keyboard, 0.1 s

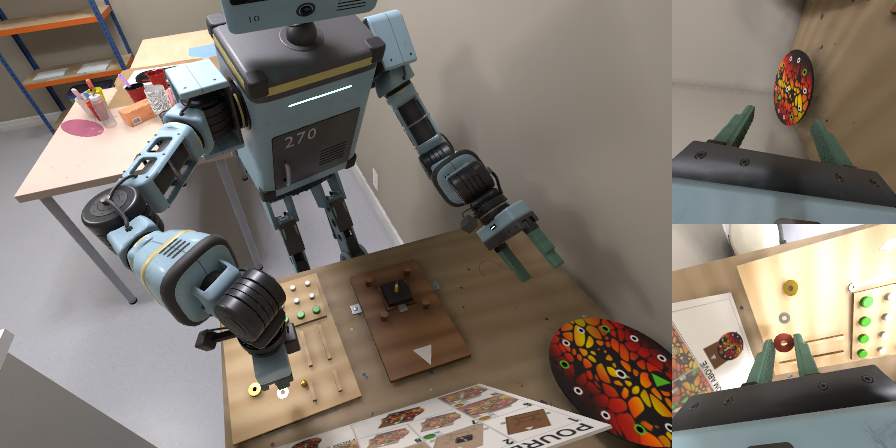R -142 588 255, 0 100 0, -31 0 95, 27. L 341 543 417, 46 41 -79, -22 91 35, 79. Base. Camera 685, -5 69 72, 100 8 0

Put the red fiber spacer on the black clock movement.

R> d21 w19 x11
